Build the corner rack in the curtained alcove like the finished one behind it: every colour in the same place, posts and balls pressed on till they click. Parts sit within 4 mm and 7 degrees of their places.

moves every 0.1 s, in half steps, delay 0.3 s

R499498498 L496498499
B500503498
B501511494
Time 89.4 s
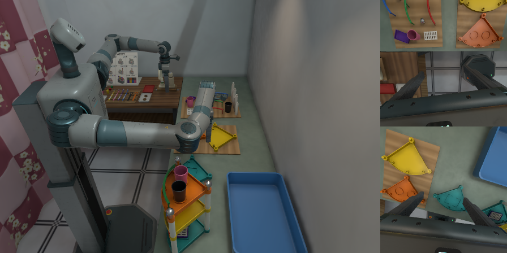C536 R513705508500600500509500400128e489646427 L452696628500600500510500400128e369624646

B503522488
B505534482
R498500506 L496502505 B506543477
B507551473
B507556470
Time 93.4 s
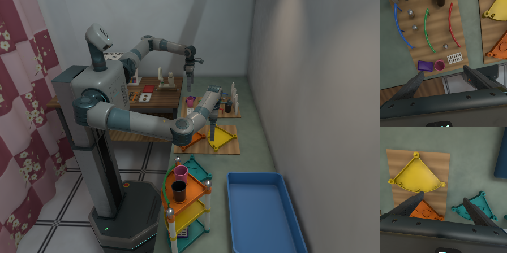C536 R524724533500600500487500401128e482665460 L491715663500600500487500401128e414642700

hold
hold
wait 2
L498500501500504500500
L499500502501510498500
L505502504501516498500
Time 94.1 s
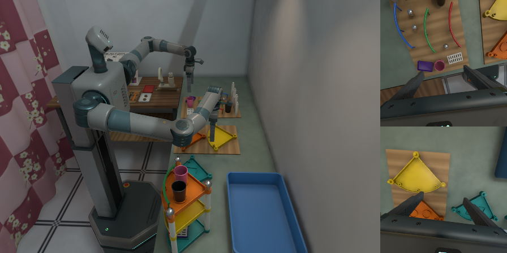C536 R524725533500600500487500401128e482666460 L491715663500600500487500401128e414644700

L509504505501522496500
L511506505501528496500
L514508508501534496500
L516510511501540496500
L517512513501546496500e512560495
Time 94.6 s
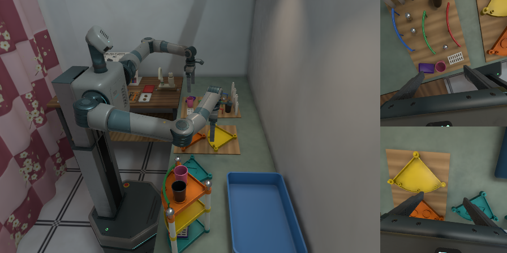C536 R524725533500600500487500401128e482666460 L493716664501600500478500402128e415646700

L518514516504550495500e507564496
L518516518504554495500e508570494
L519518522504556495500e506566493
L516522523503558497500e507568492
L513524527505560497500e503572490
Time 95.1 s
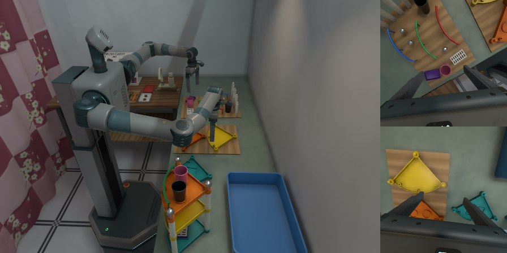C536 R524725533500600500487500401128e482666460 L497718666503600500451502413128e416653700

L511526528505562497500e506574487
L508528529505564497500e500572487
L505530533505564497500e498568487
L500534535506562500500e494570486
L496534536506562500500e494568484
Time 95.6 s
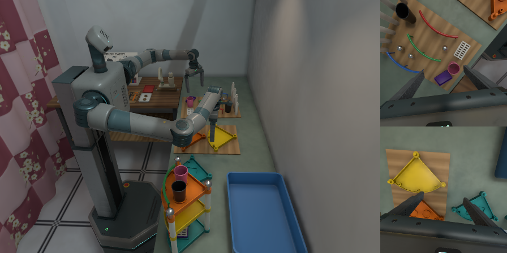C536 R524725533500600500487500401128e482666460 L500723672505600500420505440128e416665698

L489538536506560502500e492566483
L485538537506558502500e490564483
L481540536503554503500e489560482
L479538536503552503500e489558482
L475538534503550505500e489552482
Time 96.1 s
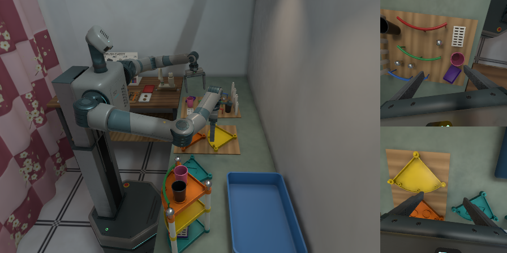C536 R524725533500600500487500401128e482666460 L501730679506600501403506478128e415678696

L474536532503546505500e489548482
L473534529503542505500e489544482
L471532527501536504500e488540484
L472530523501532504500e489534486
L475526520501528504500e491530487
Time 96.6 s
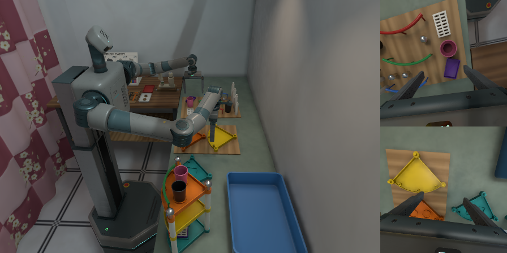C536 R524725533500600500487500401128e482666460 L497738686504600500401504513128e412690692

L478522517501524504500e495524490
L482516513501518502500e496520491
L485510508499512502500e498514493
L489506503499508502500
hold
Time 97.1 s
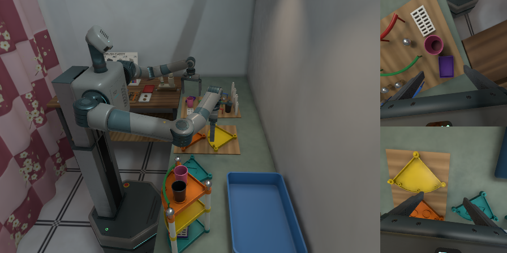C536 R524725533500600500487500401128e482666460 L492744691501600500406501533128e409697690

hold
hold
L498496499
hold
hold
hold
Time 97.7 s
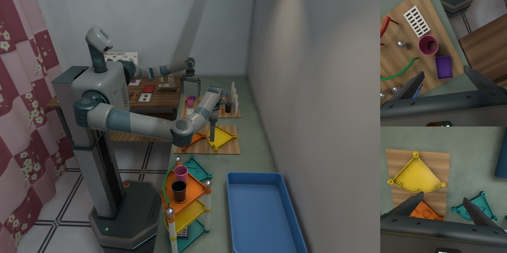C536 R524725533500600500487500401128e482666460 L491746691500600500407500538128e408698689

hold
L495494496
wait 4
R492472493 L496520499501502498460e494494505
R483448487 L496544499502504499460e489486509
R458428465 L496560499502504499464e486480513
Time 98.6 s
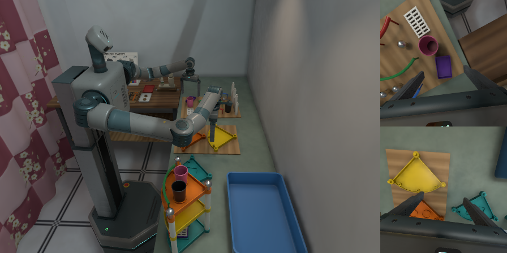C536 R524725533500600500487500401128e482666460 L491745691500600500407500538128e408698689

R434426441e491446424 L496560499501504498500e492478512
R411438420e480450398 L496542499e495482509
R397450409e472462390 L497522497500502500483
R390466405e464464387
R386476404e457460383 L496502499500500500500
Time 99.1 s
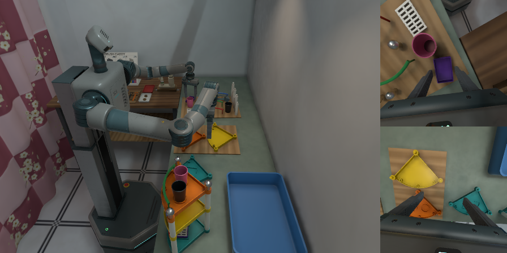C536 R518715528500600500487500401128e482662454 L491754691500600500408500540071e406696691

R387482402e453464390
R385486402
R387488400
R391490397
R396490392
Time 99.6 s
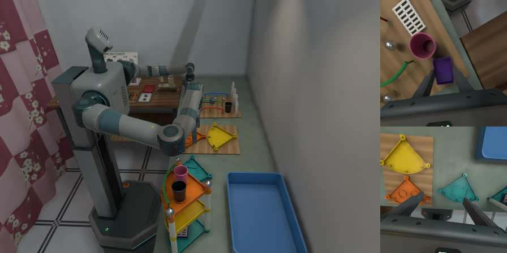C536 R497709510501600500487500401128e475653431 L490756691500600500408500540057e405694691

R402490388
R408490381
R413490377
R421490373
R426490370
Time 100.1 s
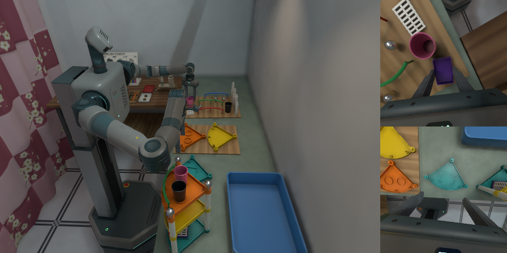C536 R477707489501600500487500401128e461652409 L490756691500600500408500540057e405694691

R432490368
R437490367
R442488364e339486415
R446490363
R451488361
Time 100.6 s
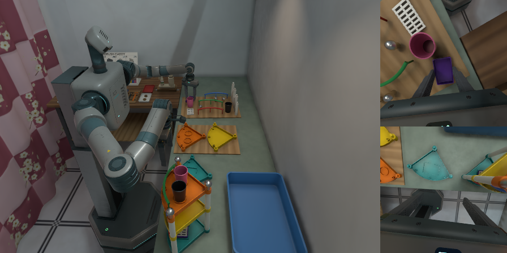C536 R463705464500600500487500401128e437651387 L490756691500600500408500540057e405694691

R456490360
R458490359
R462490358
R465490356
R469488357
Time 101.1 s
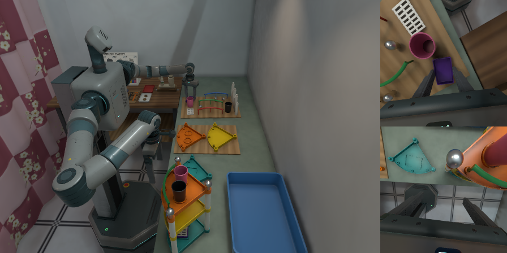C536 R454703437500600501487501401128e404649372 L490756691500600500408500540057e405694691

R471488356
R473490357
R476490355
R476490360
R480490377
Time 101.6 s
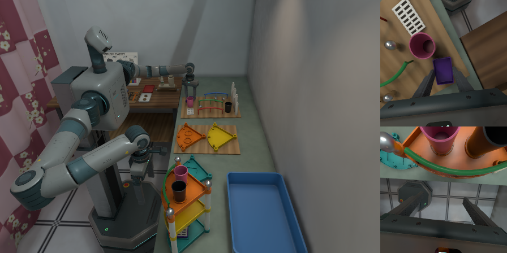C536 R448701409500600501487501401128e376648369 L490756691500600500408500540057e405694691

R484492404
R491496439 L498502499
hold
hold
R499498498
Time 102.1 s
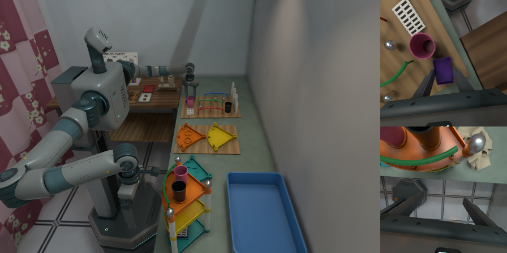C536 R444700384500600501487501401128e362646370 L490756691500600500408500540057e405694691

hold
hold
L498472499
L497440497
L498398487e502430528
L498376470501500498500e504400537
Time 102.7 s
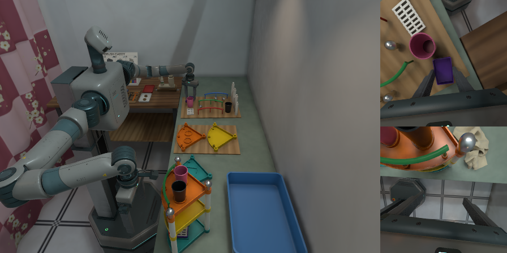C536 R444700382500600500487500401128e361646370 L490756691500600500408500540057e406694691

L497378439e515390536
L496396407e522410525
L496424378499498502500e535430515
L498446364499496502500
L497468368
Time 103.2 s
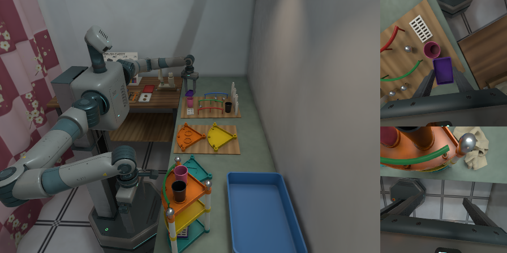C536 R444700382500600500487500401128e361646370 L490737686501600501408501540057e406682696

L496482378498494499500
R498498501 L495494382e551522484
L495500374496496499500e564568467
L497504360498496499500e579582457
L500506352498496499500e591568452
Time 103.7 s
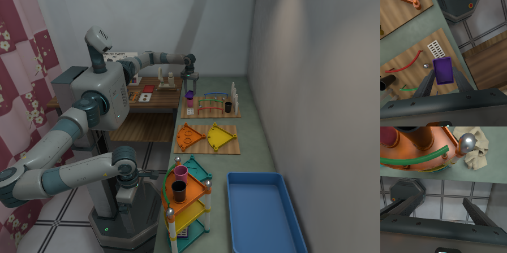C536 R444700382500600500487500401128e361646370 L490728661500600502407500538057e414669698

L501506348e600546450
L499506348498496499500e606532444
L497508347e609524440
L496508349498496499500e613516433
L498508349498496501500e617508428
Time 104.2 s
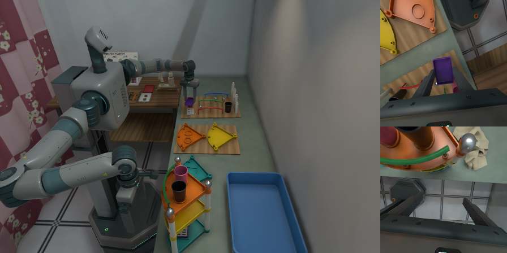C536 R444700382500600500487500401128e361646370 L490729634501600501406500535057e428681691

L498506349498496501500e619500420
L498508349498496501500e619490414
L496508349498496499500e619480408
L496508351498496499500e617470399
L496506351498496499500e615462392
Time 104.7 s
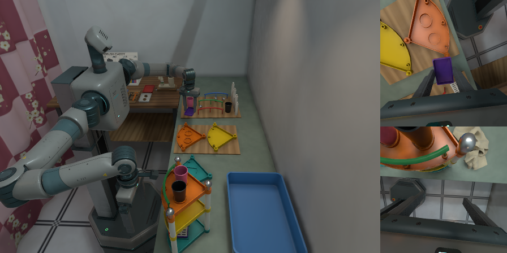C536 R444700382500600500487500401128e361646370 L490731603500600501405500532057e451685678

L496506351498496499500e608470381
L496508351e598482372
L496508351500496500500e590486364
L498508351e579494358
L498506351498496499500e566502353
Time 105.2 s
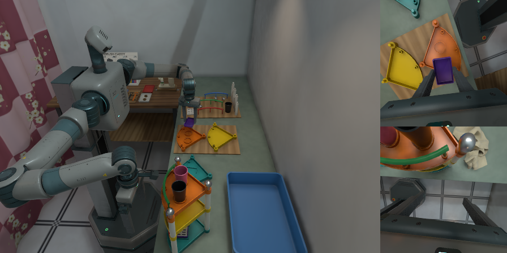C536 R444700381500600500487500401128e361646370 L490733573500600501404500529057e474680658

L498508351498496499500
L496508351498496499500
L496508351498496499500e540492349
L496508351498496499500e534480354
L498508351498496499500e525478349
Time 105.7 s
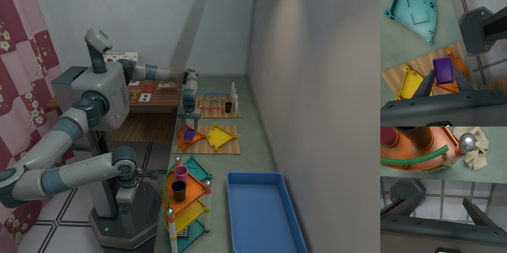C536 R444700381500600500487500401128e361646370 L490735544500600501404500527057e490679630

L498510351498494499500
L498512351
L498516351498494499500
L497524353
L497536368
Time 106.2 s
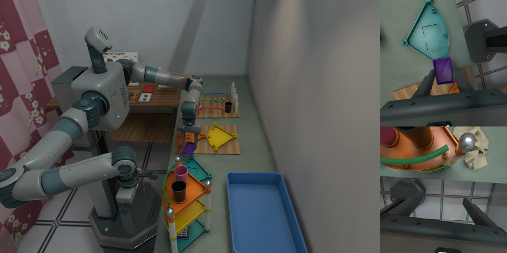C536 R444700381500600500487500401128e360646370 L490737514500600501403499524057e497677600

L497548403
L498552441
L499540475
hold
L498506499
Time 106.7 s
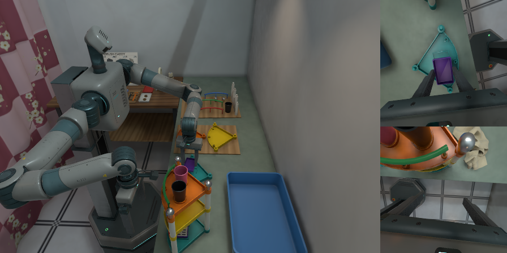C536 R444700381500600500487500401128e361646370 L490744488499600502402499522057e494679573

L498500499499500498500
hold
L498498501
hold
L499510504
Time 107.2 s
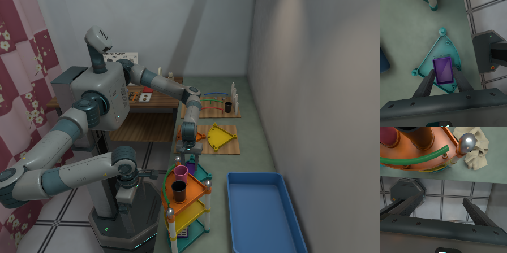C536 R444700382500600500487500401128e361646370 L490748486500600501402500522057e492682570

L498526506501498498500
L498536506
L496534505
L499526504
L499520504
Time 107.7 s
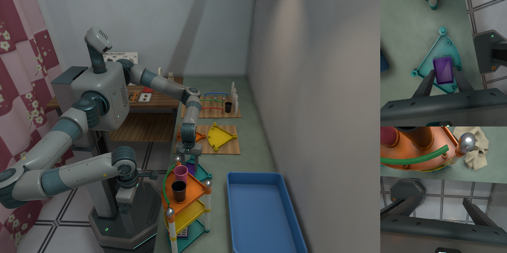C536 R444700381500600500487500401128e361646370 L490750486501600501402501521057e492683570

L499518502
L498516501
L498512501
hold
hold
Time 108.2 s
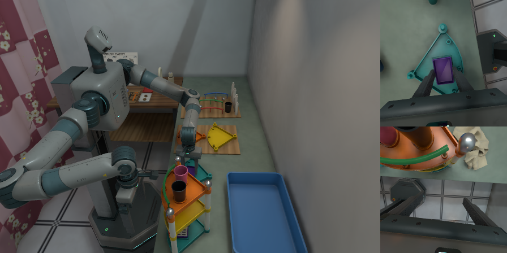C536 R444700381500600500487500401128e361646370 L490755486501600501402501521057e491686571

L499500502500500500508
hold
hold
L498480508
L497454518
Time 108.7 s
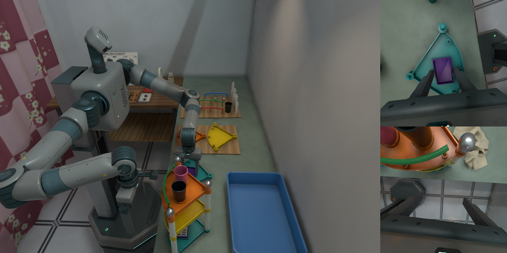C536 R444700381500600500487500401128e361646370 L490757486501600501402501521065e490687571

L498440549
L498442591500498500500e526470581
L500454627500496500500
L498468648500492500497
L498478656499492502500
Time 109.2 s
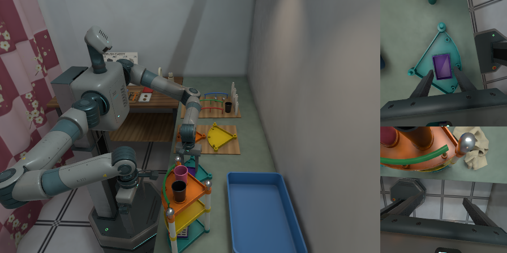C536 R444700381500600500487500401128e361646370 L490751490501600501402501521065e492685573

L498484658501492502500
L498488658501492502500
L498490658
L498492658500494500500
L498492658500494500500
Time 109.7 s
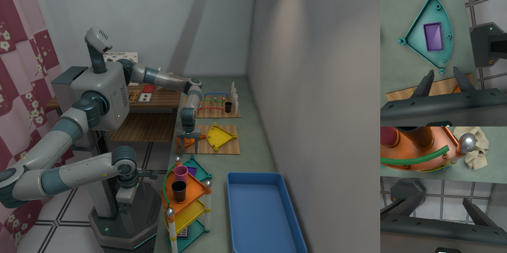C536 R444700382500600500487500401128e361646370 L490745518501600500401501517062e495682599

L498492658502494501500
L498492658502494501500
L498492656501494502500e440470647
L498492656499492502500
L498492656
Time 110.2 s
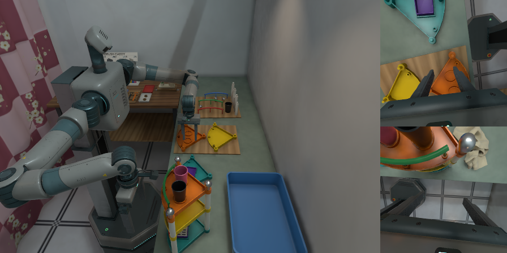C536 R444700382500600500487500401128e360646370 L490744548501600500401501512062e489680630

L498492658500494500500
L498492658502494501500
L498492658502492501500
L498492656
L498492656500494500500
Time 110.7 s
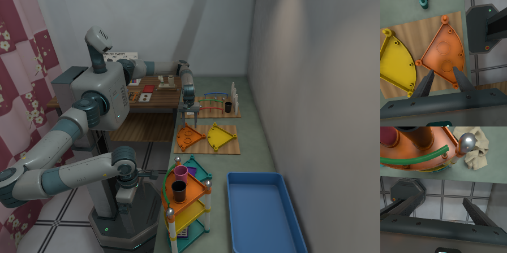C536 R444700382500600500487500401128e360646370 L490743579501600500400501508062e475674660

L498494656500494500500
L498496656500492500500
L498500656500492500500
L498506656500492500500
L499520652500492500500
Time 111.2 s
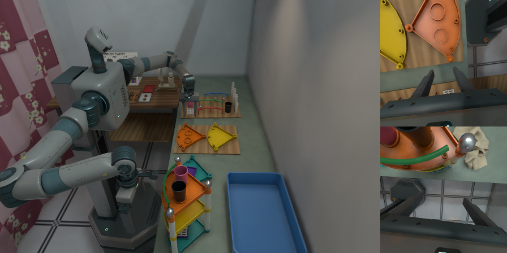C536 R444700382500600500487500401128e360646370 L490741609500600500400500504062e452667683

L499536646
L499554616
L500566579
L498556541
hold
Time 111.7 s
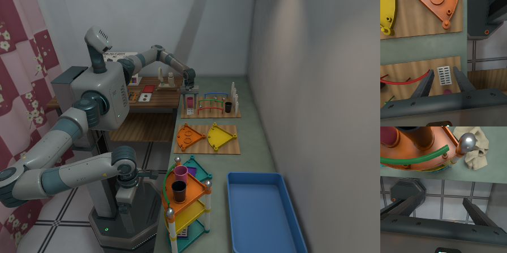C536 R444700382500600500487500401128e361646370 L490745639500600499400500499062e431659695

L498514506
hold
hold
hold
hold
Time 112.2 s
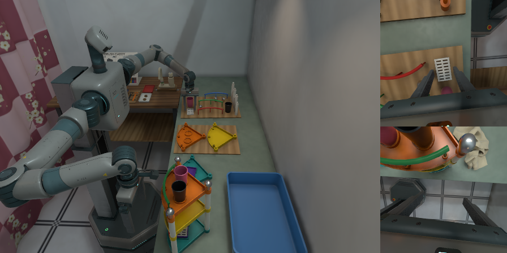C536 R444700382500600500487500401128e361646370 L490753646500600500400500499062e426659696

hold
L500500500
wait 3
L499514502
L500528500
L500528500
hold
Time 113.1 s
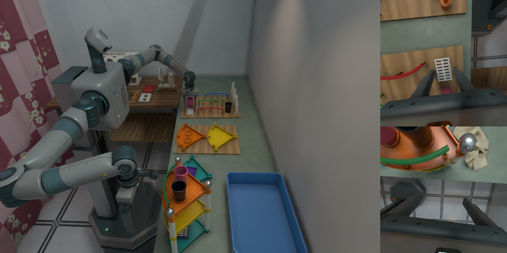C536 R444700382500600500487500401128e361646370 L490754646500600500400500499062e426659696

hold
L498500501
L498500501500500500483
hold
hold
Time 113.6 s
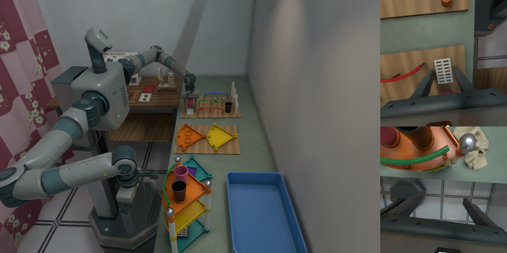C536 R444700382500600500487500401128e361646370 L490758646500600500400500498062e428660696

L498498499
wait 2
L498472501
L499444496
L496426463e506478502
L491428424e530492490
L485446387500504500500
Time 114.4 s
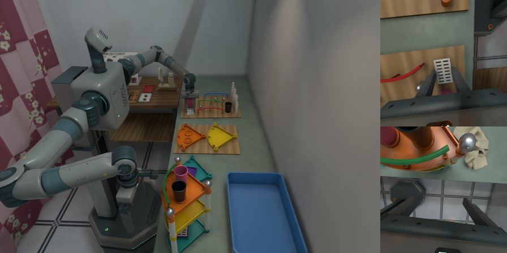C536 R444700382500600500487500401128e361646370 L490757646500600500400500498048e427660696

L483464366500506500500
L483480353500508500500
L481488351500508500500
L482494349500508500500
L481496351500508500500e615544421
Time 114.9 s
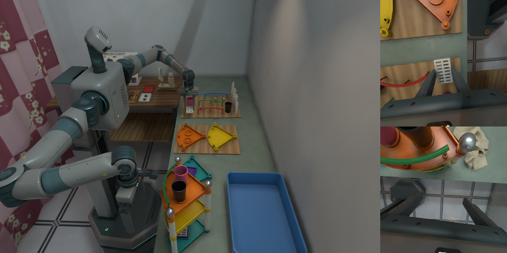C536 R444700382500600500487500401128e361646370 L489745632500600500400500500048e433659694

L482496349500508500500e618544410
L480496348e617544401
L482498349499506502500e616542388
L481498351498506501500
L481498351498506499500
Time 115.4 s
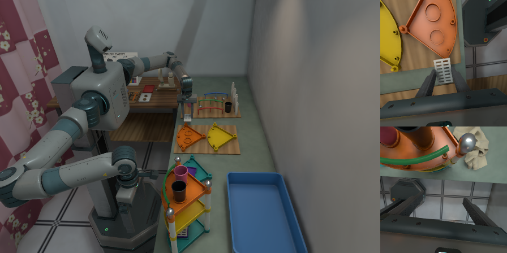C536 R444700382500600500487500401128e361646370 L486744602501600500400501505048e454668681

L481498351498506499500
L479498350500506500500
L482498349500508500500
L481498351500508500500
L481496351498508499500
